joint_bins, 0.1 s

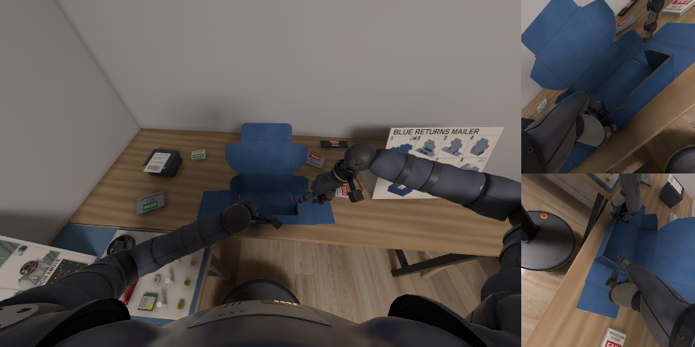R joints 66 60 -83 115 77 -71 -21, 415 -237 122, -9 -40 -91, 22 89 -41, 0, tips 30 83 88, 27 145 95, 5 40 64, -10 38 59, -21 38 54. L joints 24 24 -65 119 5 -87 58, 391 23 45, -6 0 -100, -98 20 6, 0, tips 16 -39 122, 20 -51 124, 5 -49 122, -12 -47 120, -27 -50 109. Torso joints 760. Base. Head -1 52. Camera 122 -1 664, 61 -1 -79, -1 -100 0

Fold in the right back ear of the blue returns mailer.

128 128 128 128 128 128 128 0 128 128 128 128 128 128 128 128 128 128 128 128 128 128 128 128 128 128 128 128 128 128 0 128 128 128 128 128 128 128 128 128 128 128 128 128 128 128 128 128 128 128 128 128
